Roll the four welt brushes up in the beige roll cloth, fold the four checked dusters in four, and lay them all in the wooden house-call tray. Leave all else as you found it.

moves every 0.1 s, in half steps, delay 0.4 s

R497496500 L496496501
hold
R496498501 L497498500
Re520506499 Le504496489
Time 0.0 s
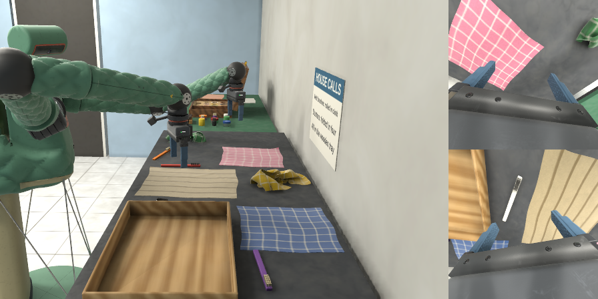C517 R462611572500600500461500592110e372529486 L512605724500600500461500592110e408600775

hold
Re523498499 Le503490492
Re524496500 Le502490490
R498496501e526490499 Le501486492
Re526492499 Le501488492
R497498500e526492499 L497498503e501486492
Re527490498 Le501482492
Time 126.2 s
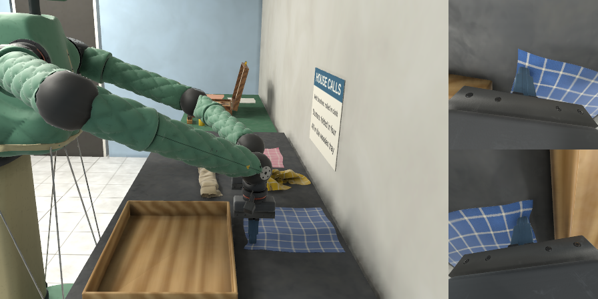C517 R521646503500600500400500500000e419536448 L520646552500600500600500500000e466575666

R505496503 L505496503
R507498502500500500523 L507498502500500500532
R507496502 L507498502
R504496502 L506498500
hold
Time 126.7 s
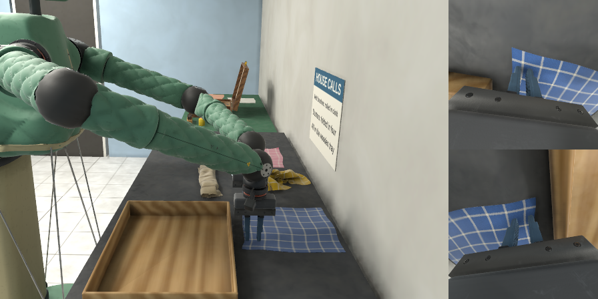C517 R521644503501600500400501500037e420534448 L521644553500600500600500501034e466573667

hold
hold
R498502501 L498502504
R500508503 L500506503
R500512503 L500510503
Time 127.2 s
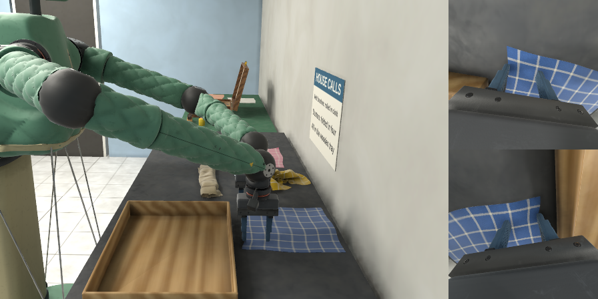C517 R523644503500600500400500500055e420534449 L523644552500600500600500500055e466573666

R498508501 L498508501
R497504500 L497504503499500498500
hold
hold
L498502501
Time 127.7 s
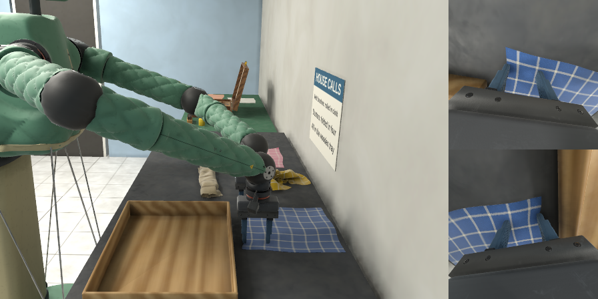C517 R523646504500600500400500500055e421535449 L523646553500600500600500500055e466574665

R497502500500500500493 L498502501500500500493
R498502501
R500502500 L500502503
hold
hold
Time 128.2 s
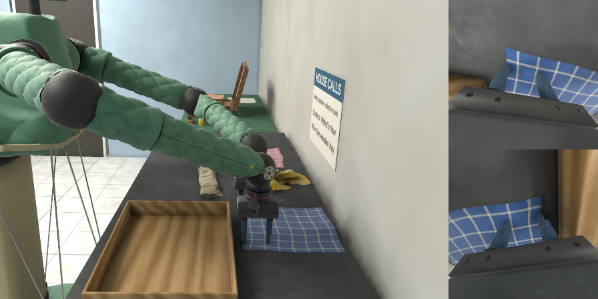C517 R523646504500600500400500500055e421536450 L523646553500600500600500500055e466574665

R497502500499500498494 L500502503500500500494
R498502501
L500502503
R498502501500500500494 L500502503500500497494
hold
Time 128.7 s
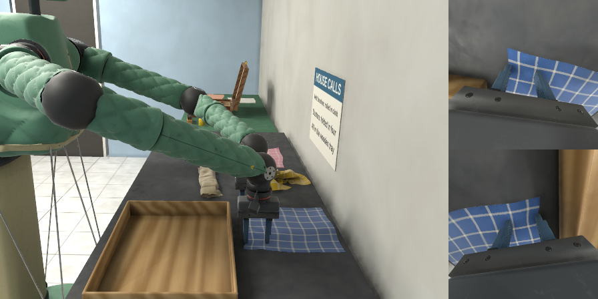C517 R524646503500600500400500500042e422536450 L523646553500600500600500500042e466574665

R498502501 L500502503500500500500
R498502501499500498493 L501502502500500500493
hold
R498502501 L500502503
R498502501500500500494 L500502503500498500494
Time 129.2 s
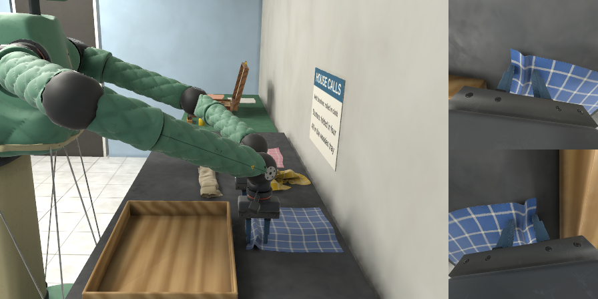C517 R524646503500600500400500500036e422536450 L523646553500600500600500500036e466574665

hold
R498502501 L500502503
R500502500500500500494 L500502503499500498494
hold
R498502501 L500502503
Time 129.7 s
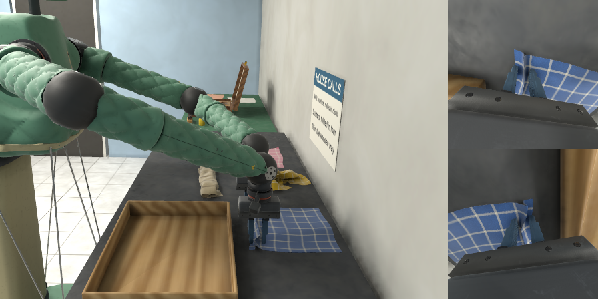C517 R524646503500600500400500500024e422536450 L524646552500600500600500501023e466574665

R498502501
R498502501499500498493 L500502503500500500493
R500502503 L501502504
hold
R498502501 L500502503
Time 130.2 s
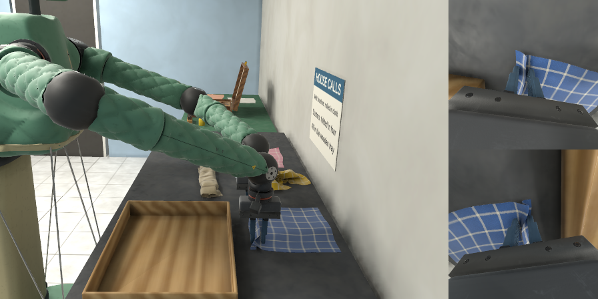C517 R525646503500600500400500500018e422536450 L524646552500600500600500501018e466574665

R498502501500500500496 L500502503500500500496
hold
R498502501 L500502503
hold
L500502503
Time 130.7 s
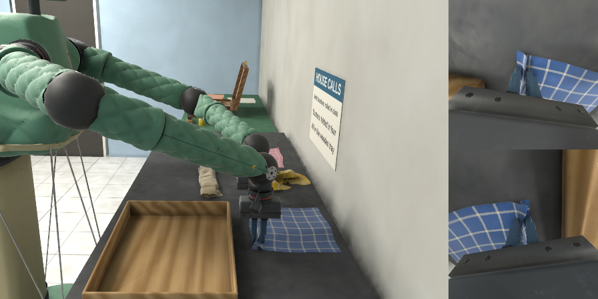C517 R525646503500600500400500500007e423536450 L525646553500600500600500500007e466574665

R498502501
L500502503
hold
R498502501
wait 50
R498492501 L498490504
R498478504 L498478504
R498464504500500500495e509488508 L498462504499500498495
R497450505 L497452505
R495442507 L497444508
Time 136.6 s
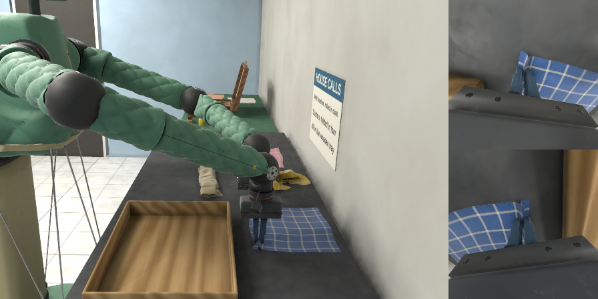C517 R525646503500600500400500500006e423536451 L525646553500600500600500500006e466574665

R494442508 L494442508
R498438507 L498438507
R499438508 L498438507e509470489
R499440508e511484509 L498440507
R498440510e511482509 L498438510
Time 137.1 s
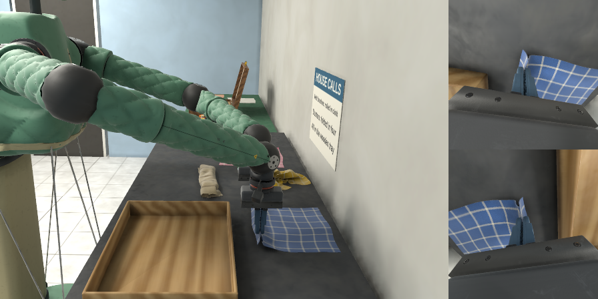C517 R525636504500600500400500500002e421531449 L525636554501600499600499501002e467569668

R495438510e509484508 L495440510
R492440512e509488508 L492438512
R489438512e504486505 L488440513
R486436515e504486505 L486436515
R485432516e504484505 L485432516
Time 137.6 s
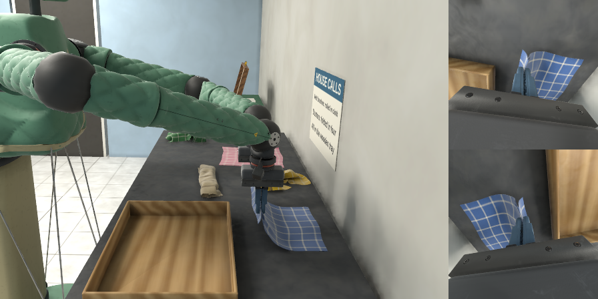C517 R525621506500600500400500500002e418525447 L525620555501600499600499500002e470560671

R483434517e504486505 L482434516501500502500
R482438516e504486505 L482440516
R482442516e504488505 L483444514
R485450513e504488505 L483450514
R486456512 L485456510
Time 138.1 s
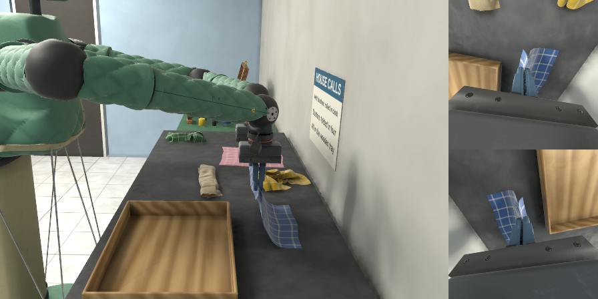C517 R523605509500600500400500500002e415519446 L522605559501600499600499501002e471553676

R487464509 L488464508
R490470506 L488470508
R490472506 L490472506
R490474506 L490474506
R490476506 L491478505
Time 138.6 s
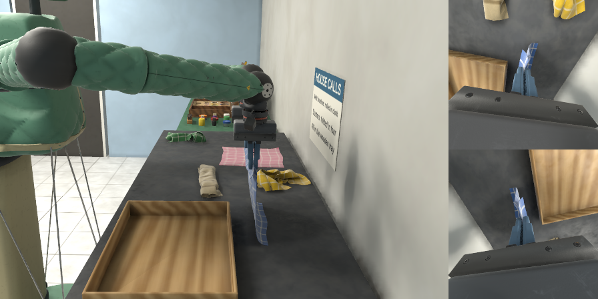C517 R519592512500600500400500500002e413515445 L519592561500600500600500501002e472548679

R491480505 L491480505
R494484505 L493484504
R495488504 L495490504
R497494503
R501500502 L501500502
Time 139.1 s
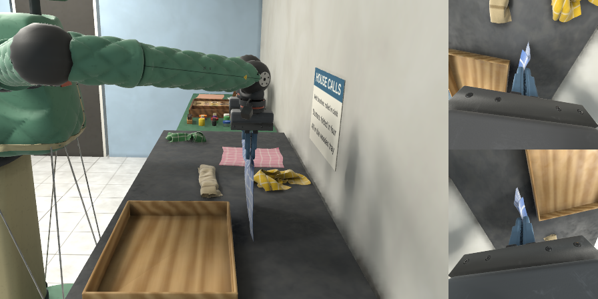C517 R517586513500600500400500500002e411513444 L517586562500600500600500500002e472546681

R504506502 L504506502
R507510502 L507510502
R510514502 L510514502
R513516502e526506517 L511516504
R513518502e526506517 L513520502
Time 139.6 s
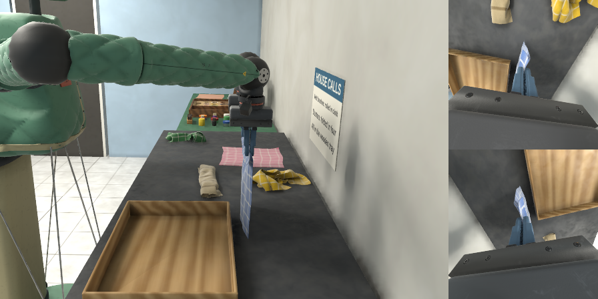C517 R517585513500600500400500500002e412514444 L517585563500600500600500501002e472546681

R515518502 L515520502
R520522504499500498500 L520520501
R527526503 L525524502
R534530502 L534530502
R538534501 L540534503
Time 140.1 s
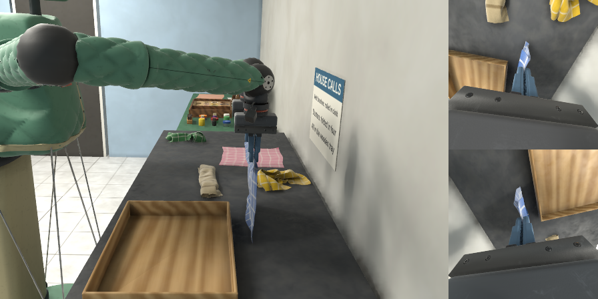C517 R521590513500600500400500500002e415514446 L520590563500600500600500500002e472548680

R544534502e548516537 L542538503
R544536502 L544538502
R544536504 L542536503
R541536501 L542534503
R538534501 L540534503
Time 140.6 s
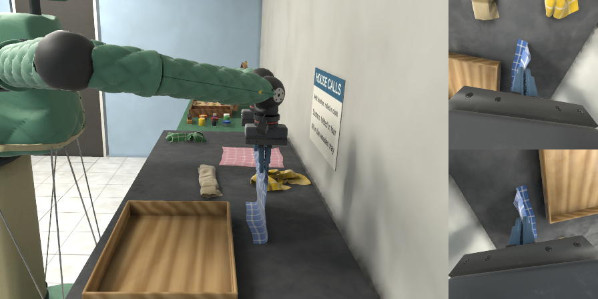C517 R530599513500600500400500500002e422518451 L529599563500600500600500501002e471551676

R538532501 L538534501e495510449
R540534503 L538534501
R540534503 L540532503
R538534504e548530549 L537534503
R537532503e545530548 L537534503
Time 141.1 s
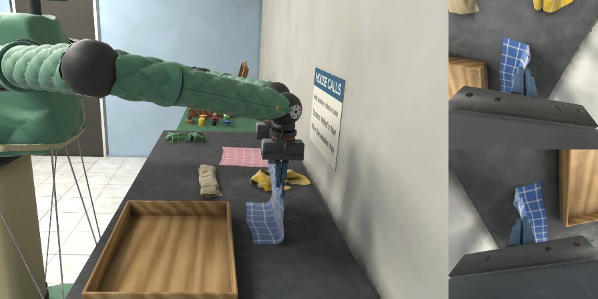C517 R541609513500600500400500500002e431522459 L541609563499600500600501500002e471555669

R534526502e545530548 L532530504
R527526500 L527524503
R520518501 L521516503
R513512499 L511512501
R507502502 L504502502
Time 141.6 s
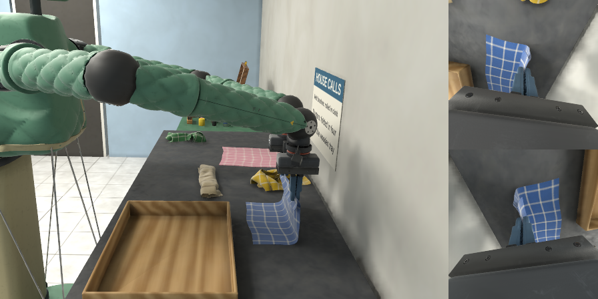C517 R552619513500600500400500500002e439527467 L552619563499600500600501500002e470557660

hold
hold
hold
hold
R490498501 L490498501
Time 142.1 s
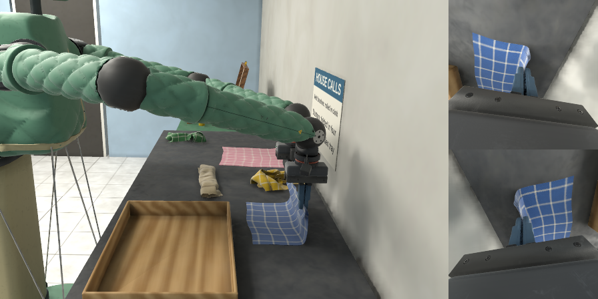C517 R557624513500600500400500500002e442530470 L556623563500600500600500500002e469558657

R484500500 L484500500
R479502500 L476502500
R473502502 L470504499
R469506501 L467508499
R469508498 L465510499
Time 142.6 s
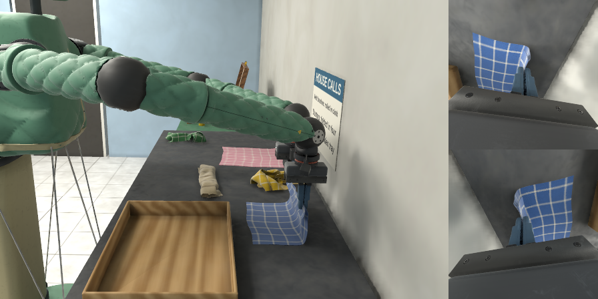C517 R555624513500600500400500500002e441530469 L555624563500600500600500500002e469558658

R469512498 L465512499
R469512498 L467514499
R469516498 L469516498
R469520501e503514503 L466520498e495516488
R470524499e504514505 L467524499
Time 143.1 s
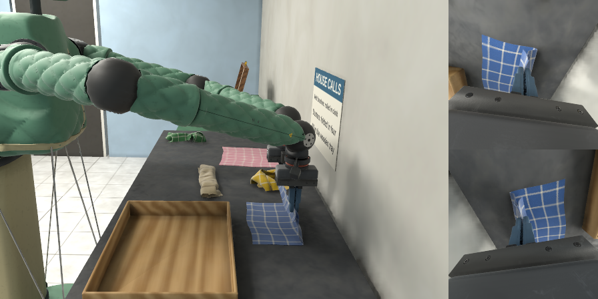C517 R548627513500600500400500500002e437530464 L547627562500600500600500500002e469562663

R470526499e503520503 L467530499
R472530498e503526503 L470532499
R477530501e507524508 L476530500
R482530500 L480528501
R486526502 L483528502
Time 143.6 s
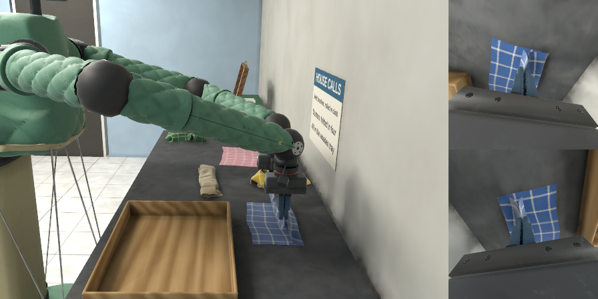C517 R541633512500600500400500500002e433531460 L539633561500600500600500501002e468566667

R487526503 L486530502
R489524502 L487526501
R491520502 L491520502
R493514501 L493514501
L494506502
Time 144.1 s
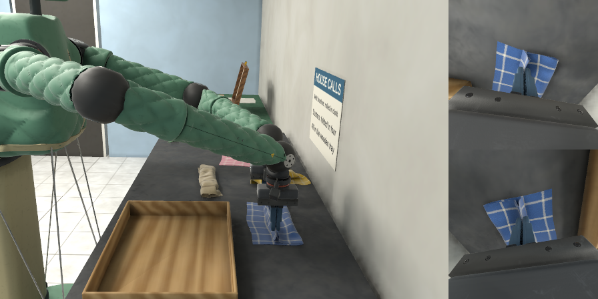C517 R537642512500600500400500500002e432535459 L535642561500600500600500500002e467571668

hold
R498500501
hold
R497498503500500500514 L497504503500500500514
R493498501500500500508 L493504504500500500508
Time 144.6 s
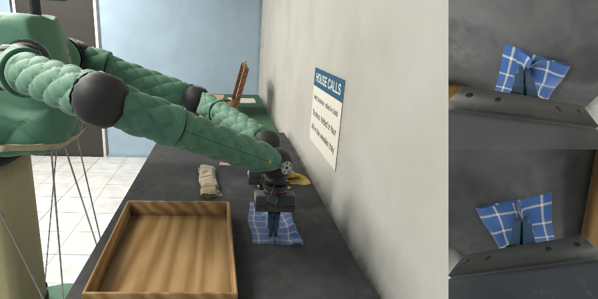C517 R536645512500600500400500500002e432537459 L534644560500600500600500501002e466573668

R490498501500500500516 L488504505501500502518
R487496501 L486502502
R486494502500500500517 L486496502500500500514
R486496502 L486496502
R487496503500500500510 L487496503500500500510
R489496502 L487496503
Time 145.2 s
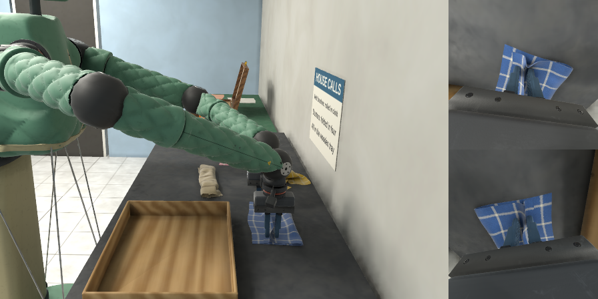C517 R535646512500600500400500500020e431537458 L533646561500600500600500501010e466573669

R489496502500500500510e508504509 L489498502500500500510
R486496502 L487498501
R487496503 L487496501
R491498502
R496494501 L497494503500500500503
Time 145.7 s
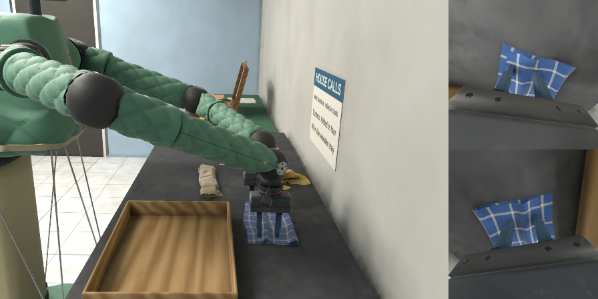C517 R532645512500600500400500500049e429536456 L530646561500600500600500501049e466574671

R497484500 L496484501
R496470501500500500505 L494472502
R494462502 L493464501
R491464502 L493466501
R496476501 L494476502
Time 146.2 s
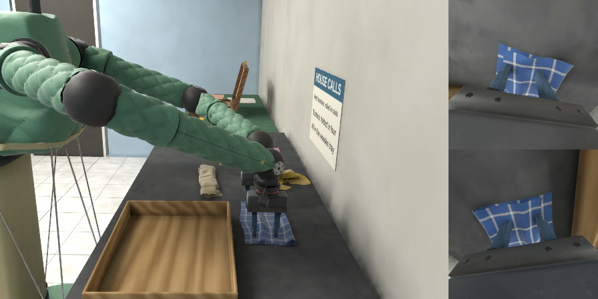C517 R530645512500600500400500500050e428536456 L528645561500600500600500501053e466573671

L497490503500500500505
hold
L498498501
hold
L497494503499500498497
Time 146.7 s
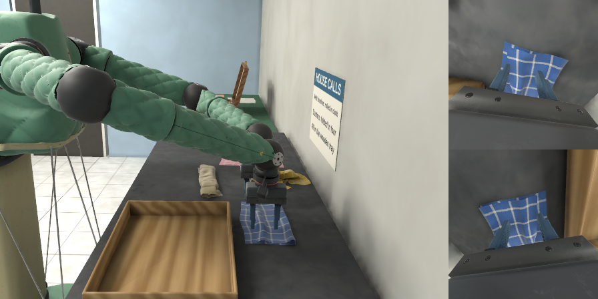C517 R530638512500600500400500500055e427533454 L527639561500600500600500501053e467571673

hold
hold
L498498501
L498498501
hold
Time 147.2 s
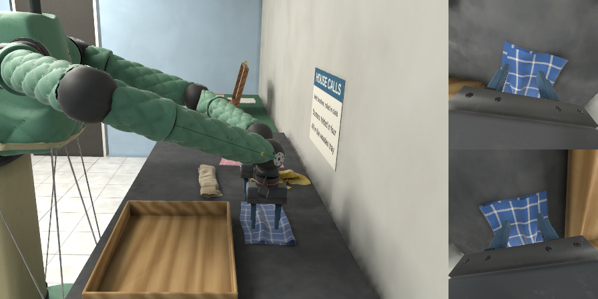C517 R530639512500600500400500500055e427533454 L527639561501600500600499501056e467571673

R497496503499502498500 L497494503
R497490503499508498500 L497488505
R498484501500516500500 L498478507
R501480502500522500500 L499470511
R501478502500528500500 L499464514
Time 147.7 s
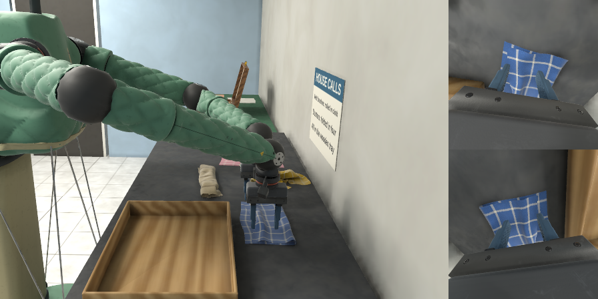C517 R530639512500600500400500500055e427533454 L527639561501600500600499501055e467571673

R503478503500532500500 L499462517
R504478502500536500500 L499462520
R504482502497536500500e520498517 L498464523
R501486502497534500500e520500517 L498468525
R501492502500532500500e519506515 L498470528
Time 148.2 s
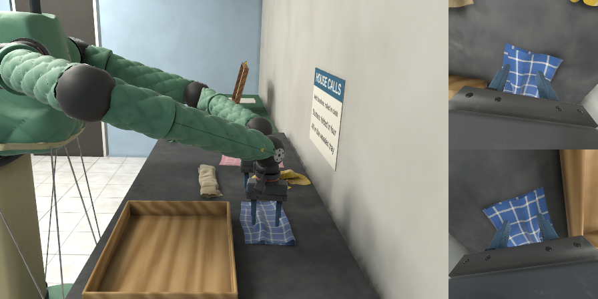C517 R530635512500600500402500518055e426532454 L528633563501600499600499501055e468568676

R500496500502534499500 L500472534
R501498502500534500500 L500472543
R501500502500536500500 L502474551501500502503
R503500503500536500500 L503474558e499488533
R500502500500538500500 L505474567500500500496e499486541
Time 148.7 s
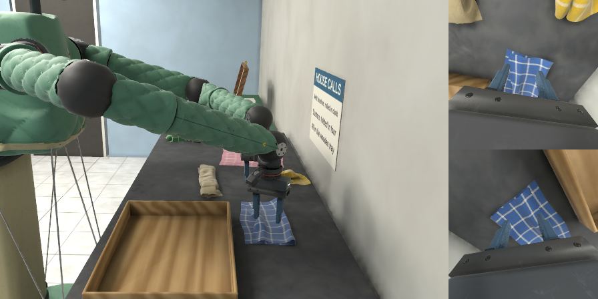C517 R532633512500600499412500548055e427531454 L528625569501600499600499501055e468565683

R501502502500540500500 L505474573
R500502500499540498500 L506476577500500500495
R501504502499538498500e521508519 L507476578
R500504500500538500504 L509476580501500502500
R503504500500538500500 L507476581e491490545
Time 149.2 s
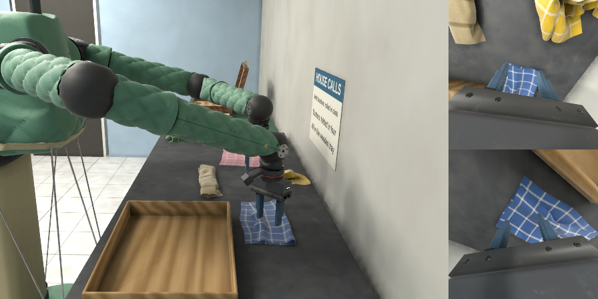C517 R533634511500600500433500574055e428532455 L529619583501600500600499501055e468562698

R502504499500536500500 L507476578e490488543
R500504500500534500497 L507478578500500500503e490492540
R500504500500532500500 L507484576e489496539
R501504502499530498500 L506482571500500500496
R500504503499526498500 L505484564500500500495
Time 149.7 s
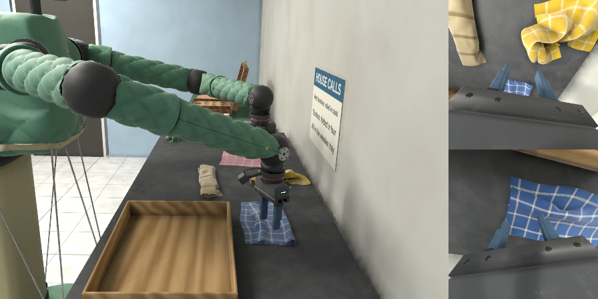C517 R534636511500600499463501593059e429531456 L532613604500600500600500500053e465558714

R498504501500524500500 L506486559
R498502501502520499500 L504490550
R498502501502514499500 L502492538
R498500501500510500500 L501494531
R498496501500506500500 L500494516
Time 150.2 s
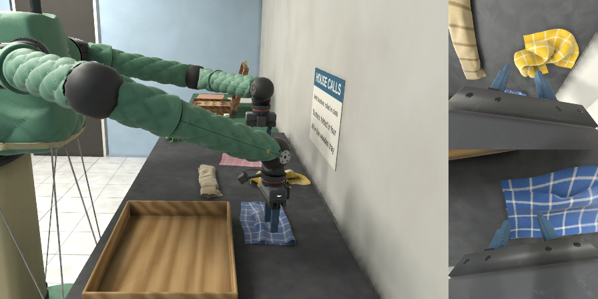C517 R534638511500600499489501599056e430532457 L534609622500600500600500500051e460556727

R498496501 L499496508
hold
hold
R498504501
R501514502
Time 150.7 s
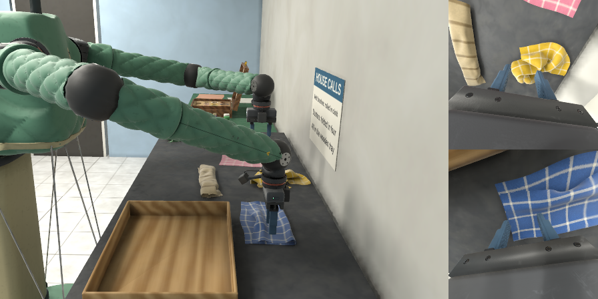C517 R534639511500600500500500600056e429533456 L535608629500600500600500500051e459556731

R501520502
R501520502
R500518500498500501500
R498512501
R498506501
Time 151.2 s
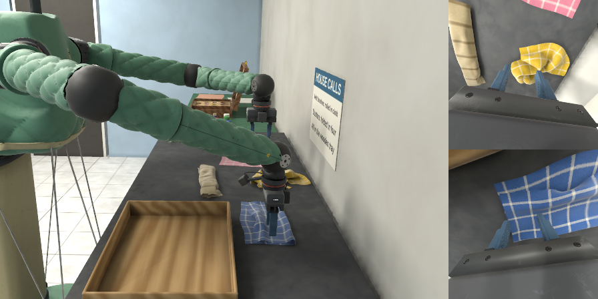C517 R535641511500600500500500600056e430535457 L535608630500600500600500500051e459556732

R497504500
hold
hold
hold
R497500503500500500493
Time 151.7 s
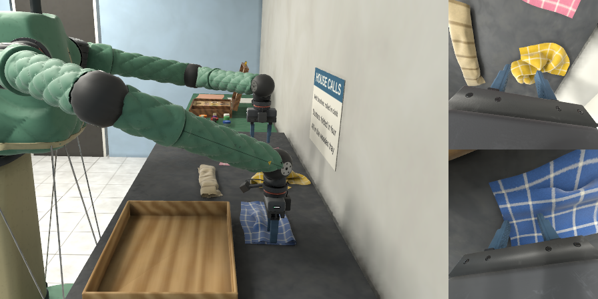C517 R535646511500600499500501600056e431537458 L535608629500600500600500500051e459556732

R497500505500500500490
R497500505500500500490
R497500505500500500490
R497500505
R498500507500500500490
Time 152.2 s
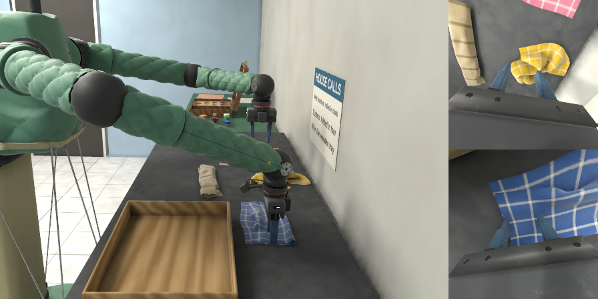C517 R535646511500600499500501600046e432537459 L535608629500600500600500500051e459556731

R498500507500500500490
R497500505500500500490e520506520
R497500505500500500493
R497500508500500500490
R497500508500500500493
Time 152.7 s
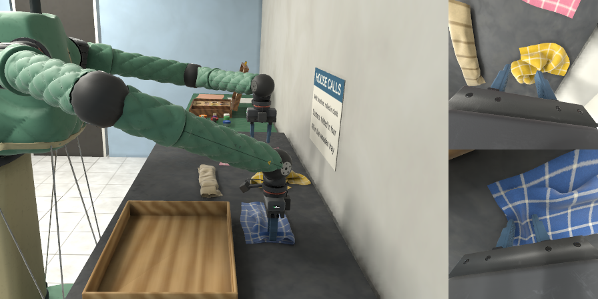C517 R535646512500600499500501600027e432537459 L535608629500600500600500500051e459556731

R497500505500500500492
R497500505
R495500507500500500495
R497500508
hold
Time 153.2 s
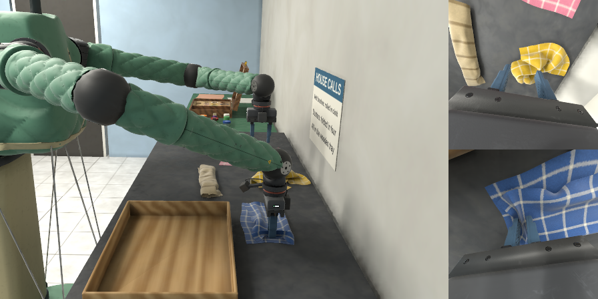C517 R535646513500600499500501600008e433536459 L535608629500600500600500500051e459556731

hold
hold
R497500505503500500490
hold
R497500503500500500500
hold
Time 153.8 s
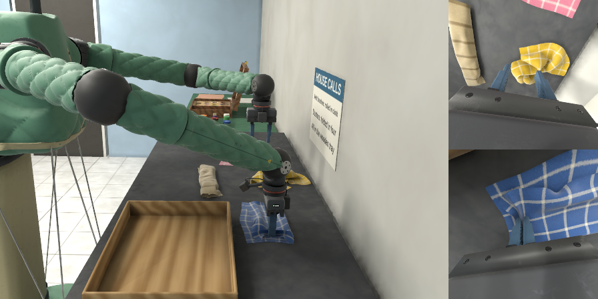C517 R535646513500600499500501600003e433536460 L535608630500600500600500500051e459556731

hold
R497496503
R497492503
R497490503
R497486503500500500515
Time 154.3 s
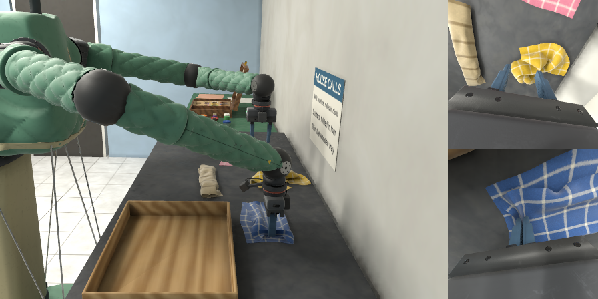C517 R535646514500600499500501600002e433536460 L535608630500600500600500500051e459556731

R497488503
R497490503500500500533
R498494501
R499494498500500500517
hold
R497494500500500500517
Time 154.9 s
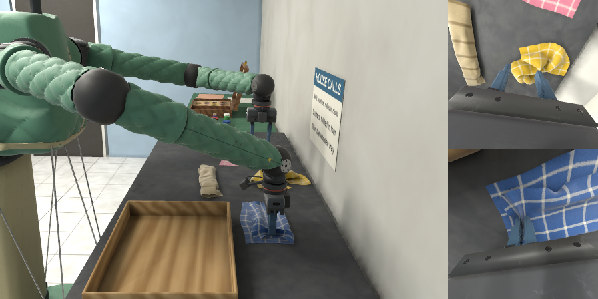C517 R535644514500600499500501600027e432535459 L535608629500600500600500500051e459556732

R497494500
hold
hold
hold
hold
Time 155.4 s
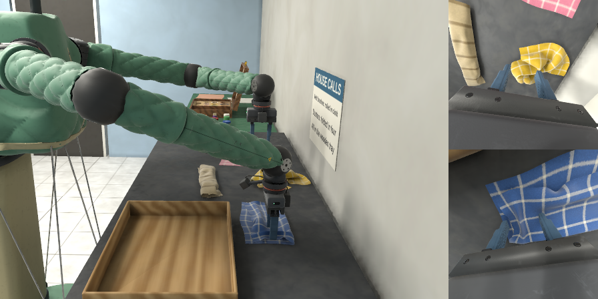C517 R535644513500600500500500600070e432535459 L535608629500600500600500500051e459556732

R498500501
R497504503502500499500
R498506504
R498508504502500499500
R498506504502500499500
R497504503
hold
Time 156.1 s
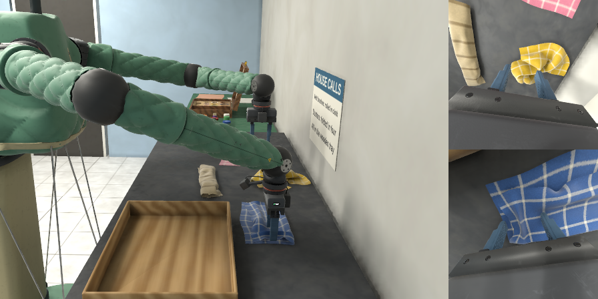C517 R535645513500600500500500600070e432536459 L535608630500600500600500500051e459556732

hold
R497502503503500500492
R498502504503500500490
R497502505503500500490
R497502508503500500490
